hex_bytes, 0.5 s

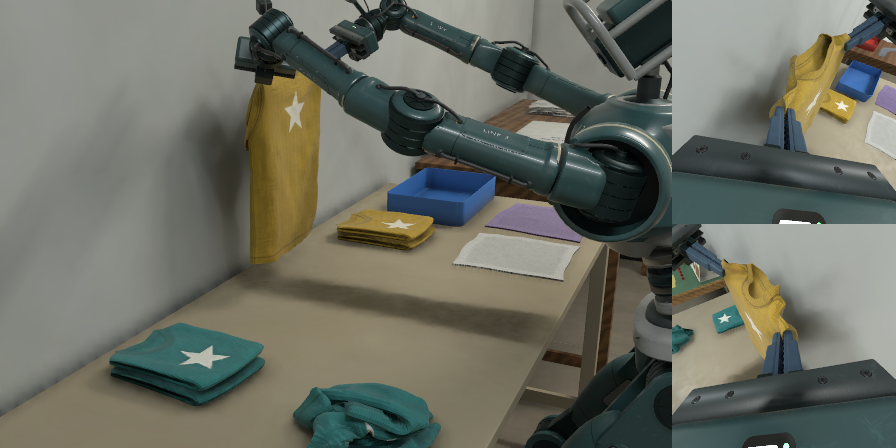R -33 215 1840, -77 48 -43, -56 -18 81, 3. L -139 217 1620, -15 47 87, 98 17 8, 3. Base. Camera 676, 0 30 95, 100 0 0

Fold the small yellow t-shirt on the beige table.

80180C8067F78007F9F938007F4804807809804FC3800800800
